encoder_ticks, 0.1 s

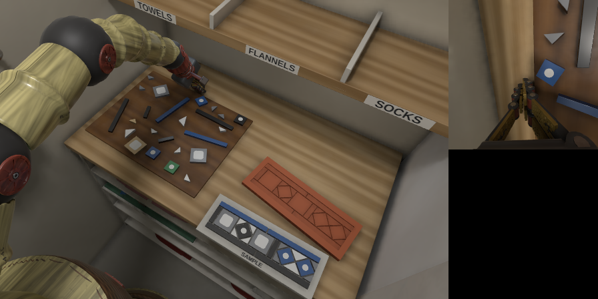R joints -16 54 29 51 -26 19 -49, 879 197 19, 50 -1 -87, -87 3 -50, 0. Torso joints 263. Base. Camera 193 -290 845, 49 27 -83, 52 -85 3
1869,2657,2375,2631,1747,2269,1487,0,263,0,0,2048

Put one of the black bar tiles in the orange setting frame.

1870,2658,2374,2634,1754,2268,1481,0,263,0,0,2048
